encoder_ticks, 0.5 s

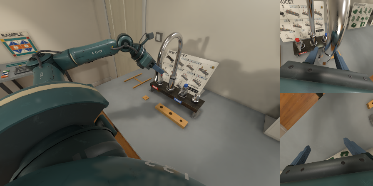R joints 139 55 -113 95 -61 106 -117, 417 -308 394, 0 1 -100, 42 91 1, 110. L joints 89 91 -76 119 -81 50 -3, 471 331 310, 67 -40 -62, -51 -86 0, 52. Torso joints 456. Base. Head 47 40. Camera 87 62 534, 52 56 -64, 73 -68 0
3628,2677,763,3130,1349,3249,719,110,3065,3082,1184,3402,1126,2620,2019,52,456,0,0,2048,2585,2504

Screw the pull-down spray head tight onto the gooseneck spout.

3634,2675,753,3130,1352,3245,716,110,3090,2910,1143,3034,1562,2968,1291,52,456,0,0,2048,2583,2504
